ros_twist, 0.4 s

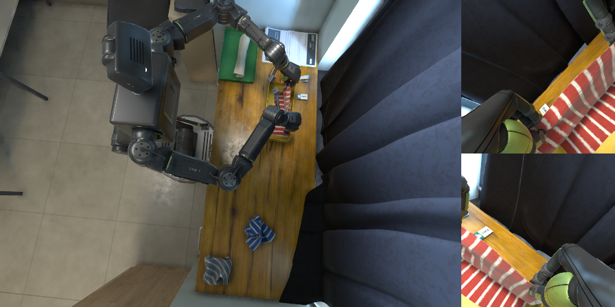R 602 19 901, -2 14 -99, 99 10 -1, 0, tips 14 42 125, 19 52 126, 3 49 125, -13 47 122, -28 49 109. L 601 213 887, 2 4 -100, -98 21 -1, 0, tips 16 -46 122, 22 -56 126, 4 -53 124, -13 -49 122, -27 -51 110. Base. Camera 367 -360 1922, -2 20 -98, 100 8 0

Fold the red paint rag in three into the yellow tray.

right_twist: {linear: {x: -0.048, y: 0.000, z: -0.041}, angular: {x: 0.00, y: 0.00, z: 0.00}}
right_gripper: {position: 0.000}
right_thumb: {thumb_x: 0.000, thumb_y: 0.000, thumb_z: 0.000}
right_index: {index_x: 0.000, index_y: 0.000, index_z: 0.000}
right_middle: {middle_x: 0.000, middle_y: 0.000, middle_z: 0.000}
right_ring: {ring_x: 0.000, ring_y: 0.000, ring_z: 0.000}
right_little: {little_x: 0.000, little_y: 0.000, little_z: 0.000}
left_twist: {linear: {x: -0.047, y: 0.000, z: -0.040}, angular: {x: 0.00, y: 0.00, z: 0.00}}
left_gripper: {position: 0.000}
left_thumb: {thumb_x: 0.000, thumb_y: 0.000, thumb_z: 0.000}
left_index: {index_x: 0.000, index_y: 0.000, index_z: 0.000}
left_middle: {middle_x: 0.000, middle_y: 0.000, middle_z: 0.000}
left_ring: {ring_x: 0.000, ring_y: 0.000, ring_z: 0.000}
left_little: {little_x: 0.000, little_y: 0.000, little_z: 0.000}
cmd_vel: {linear: {x: 0.000, y: 0.000}, angular: {z: 0.000}}
